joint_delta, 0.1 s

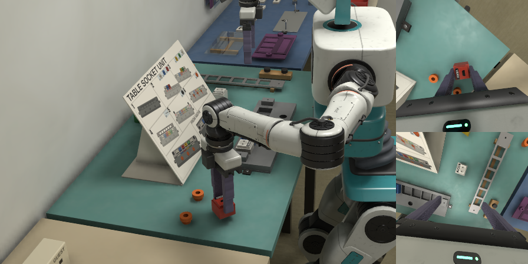R joints 144 71 -125 120 -68 97 -135, 350 -329 177, 0 0 -100, 0 -100 0, 128. L joints 120 77 -123 122 -86 84 78, 363 351 48, 0 0 -100, -57 82 0, 44. Torso joints 330. Base. Camera 171 1582 965, 17 -85 -49, -99 -16 -7

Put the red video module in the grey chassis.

L532479544508553552472490 B500500500
